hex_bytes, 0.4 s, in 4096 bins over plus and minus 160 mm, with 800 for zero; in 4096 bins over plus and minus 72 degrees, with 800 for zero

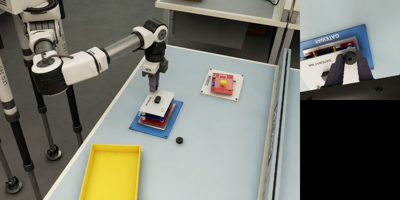R 20 749 992, 0 100 0, 38 0 92, 23. Base. Camera 837, 0 63 77, 100 -1 0

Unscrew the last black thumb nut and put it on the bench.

80D7FE7F87FF80439BFFE800800800
